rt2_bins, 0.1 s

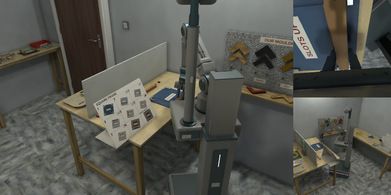R 449 107 40, -19 20 -96, -64 -77 -4, 28. Base. Camera -1147 396 972, 87 -2 -50, -4 -100 -4

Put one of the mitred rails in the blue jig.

0 128 128 124 128 128 128 255 128 128 128
